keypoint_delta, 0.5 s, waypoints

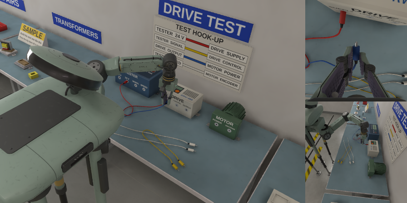R 122 933 1238, 1 100 4, 90 1 -44, 12. Base. Camera 1053, 3 60 80, 100 -5 0

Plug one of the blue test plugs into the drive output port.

R581553477516500497491500501
